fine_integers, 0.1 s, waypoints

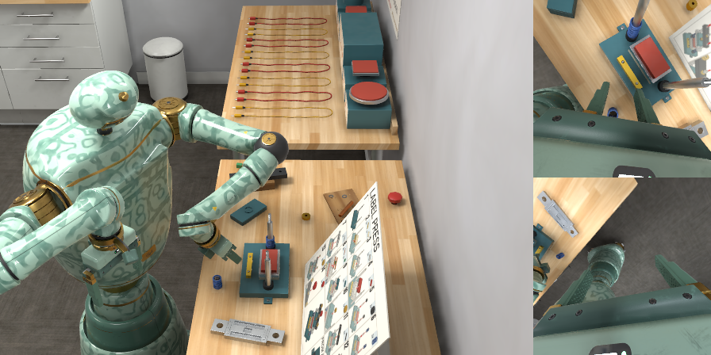R 360 -278 1143, 0 0 -100, 0 -100 0, 110. L 351 116 893, 13 49 -86, 97 -25 0, 44. Base. Camera 1171 -887 2147, -45 65 -61, 84 55 -3
35964,-27786,114310,31408,3,-16,11000,35129,11622,89341,-21733,-16890,-6003,4392,0,0,0

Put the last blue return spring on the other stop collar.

35977,-27812,114333,31417,3,-7,11000,33704,6863,87141,-21784,-16969,-5890,4392,8,-35,10
